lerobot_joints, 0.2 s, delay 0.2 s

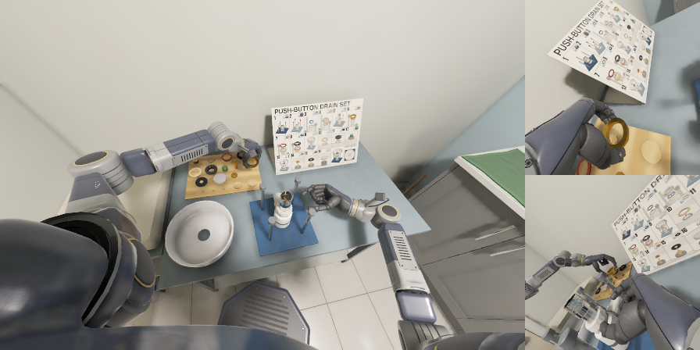R joints 62 26 -70 76 109 -74 -8, 438 -65 138, -42 89 -14, 90 43 0, 28, tips 15 17 124, 15 76 125, 7 44 74, -10 40 66, -22 39 59. L joints 46 74 -95 81 64 -46 17, 595 180 107, 1 0 -100, -91 41 -1, 45, tips 15 -17 124, 24 -78 125, 6 -76 125, -10 -42 56, -22 -41 52. Torso joints 629. Base. Head 13 52. Camera 107 18 664, 60 14 -79, 23 -97 0
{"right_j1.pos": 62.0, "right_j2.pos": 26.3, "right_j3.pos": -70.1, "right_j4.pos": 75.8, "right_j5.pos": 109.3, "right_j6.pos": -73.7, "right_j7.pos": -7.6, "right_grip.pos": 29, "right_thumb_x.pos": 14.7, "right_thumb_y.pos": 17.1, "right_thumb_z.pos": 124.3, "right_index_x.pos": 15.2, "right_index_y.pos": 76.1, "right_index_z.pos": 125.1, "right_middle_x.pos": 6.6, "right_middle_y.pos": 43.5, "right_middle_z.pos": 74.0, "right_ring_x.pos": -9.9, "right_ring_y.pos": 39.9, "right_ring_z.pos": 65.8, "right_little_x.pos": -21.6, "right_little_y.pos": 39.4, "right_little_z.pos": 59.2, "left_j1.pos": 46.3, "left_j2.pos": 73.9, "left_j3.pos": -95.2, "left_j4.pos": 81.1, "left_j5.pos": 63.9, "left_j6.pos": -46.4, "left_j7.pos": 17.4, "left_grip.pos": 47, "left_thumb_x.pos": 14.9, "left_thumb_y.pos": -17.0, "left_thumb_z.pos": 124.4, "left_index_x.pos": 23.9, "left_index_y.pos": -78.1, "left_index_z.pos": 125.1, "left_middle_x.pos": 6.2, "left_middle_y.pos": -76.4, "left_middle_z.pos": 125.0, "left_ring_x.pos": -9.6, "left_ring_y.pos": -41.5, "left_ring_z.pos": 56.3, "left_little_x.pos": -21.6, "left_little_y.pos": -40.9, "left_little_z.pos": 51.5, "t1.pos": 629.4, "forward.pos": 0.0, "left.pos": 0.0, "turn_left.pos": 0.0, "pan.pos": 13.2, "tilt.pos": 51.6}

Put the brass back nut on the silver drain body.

{"right_j1.pos": 64.8, "right_j2.pos": 19.1, "right_j3.pos": -75.4, "right_j4.pos": 83.1, "right_j5.pos": 102.3, "right_j6.pos": -68.8, "right_j7.pos": -4.4, "right_grip.pos": 28, "right_thumb_x.pos": 14.8, "right_thumb_y.pos": 16.9, "right_thumb_z.pos": 124.9, "right_index_x.pos": 15.2, "right_index_y.pos": 76.4, "right_index_z.pos": 124.9, "right_middle_x.pos": 6.6, "right_middle_y.pos": 43.5, "right_middle_z.pos": 74.1, "right_ring_x.pos": -9.9, "right_ring_y.pos": 39.8, "right_ring_z.pos": 65.8, "right_little_x.pos": -21.6, "right_little_y.pos": 39.5, "right_little_z.pos": 59.1, "left_j1.pos": 46.4, "left_j2.pos": 80.7, "left_j3.pos": -91.1, "left_j4.pos": 99.3, "left_j5.pos": 60.3, "left_j6.pos": -58.8, "left_j7.pos": 35.2, "left_grip.pos": 32, "left_thumb_x.pos": 16.9, "left_thumb_y.pos": -41.2, "left_thumb_z.pos": 119.3, "left_index_x.pos": 22.4, "left_index_y.pos": -66.0, "left_index_z.pos": 123.3, "left_middle_x.pos": 6.0, "left_middle_y.pos": -64.0, "left_middle_z.pos": 121.7, "left_ring_x.pos": -10.6, "left_ring_y.pos": -42.4, "left_ring_z.pos": 55.6, "left_little_x.pos": -21.4, "left_little_y.pos": -41.3, "left_little_z.pos": 51.2, "t1.pos": 628.7, "forward.pos": 0.0, "left.pos": 0.0, "turn_left.pos": 0.0, "pan.pos": 13.2, "tilt.pos": 51.6}
